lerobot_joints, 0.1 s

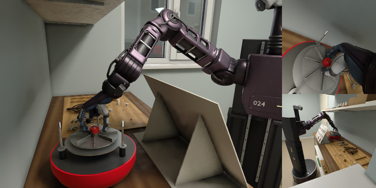R joints -38 138 2 89 90 -47 100, 517 -464 136, 4 2 -100, 39 -92 0, 46, tips 11 9 104, 20 68 105, 4 69 105, -8 34 49, -18 35 45. Torso joints 634. Base. Camera 892 -107 375, -85 -46 -25, -48 88 2
{"j1.pos": -37.9, "j2.pos": 138.5, "j3.pos": 1.9, "j4.pos": 89.2, "j5.pos": 90.0, "j6.pos": -47.2, "j7.pos": 100.3, "grip.pos": 57, "thumb_x.pos": 11.3, "thumb_y.pos": 9.4, "thumb_z.pos": 104.2, "index_x.pos": 20.3, "index_y.pos": 67.8, "index_z.pos": 105.5, "middle_x.pos": 4.1, "middle_y.pos": 68.7, "middle_z.pos": 105.2, "ring_x.pos": -8.1, "ring_y.pos": 34.0, "ring_z.pos": 49.2, "little_x.pos": -18.5, "little_y.pos": 35.0, "little_z.pos": 44.8, "t1.pos": 634.4, "forward.pos": 0.0, "left.pos": 0.0, "turn_left.pos": 0.0}

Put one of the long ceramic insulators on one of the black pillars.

{"j1.pos": -37.9, "j2.pos": 138.4, "j3.pos": 1.9, "j4.pos": 89.1, "j5.pos": 90.1, "j6.pos": -47.2, "j7.pos": 100.2, "grip.pos": 65, "thumb_x.pos": 12.4, "thumb_y.pos": 6.6, "thumb_z.pos": 104.1, "index_x.pos": 20.3, "index_y.pos": 72.3, "index_z.pos": 105.2, "middle_x.pos": 5.2, "middle_y.pos": 71.5, "middle_z.pos": 105.1, "ring_x.pos": -8.2, "ring_y.pos": 33.3, "ring_z.pos": 51.2, "little_x.pos": -17.5, "little_y.pos": 32.9, "little_z.pos": 48.7, "t1.pos": 634.4, "forward.pos": 0.0, "left.pos": 0.0, "turn_left.pos": 0.0}
